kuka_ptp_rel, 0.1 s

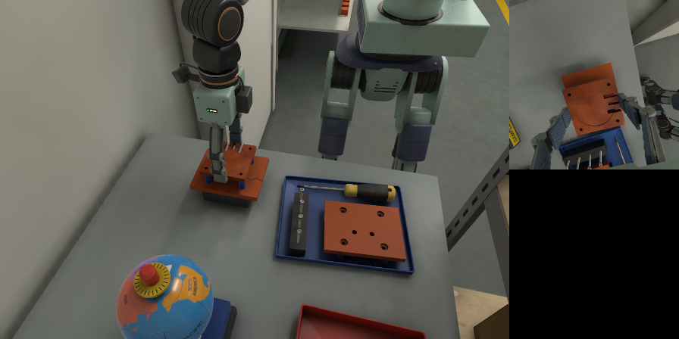R joints 52 47 14 88 -14 46 63, 446 -377 99, 1 -1 -100, -99 10 -1, 93. Torso joints 396. Base. Camera 902 -241 589, -65 -12 -75, -14 99 -3

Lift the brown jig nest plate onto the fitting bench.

PTP_REL {A1 0.09, A2 -0.44, A3 0.05, A4 0.02, A5 0.14, A6 0.39, A7 -0.15}
GRIP(79.8)
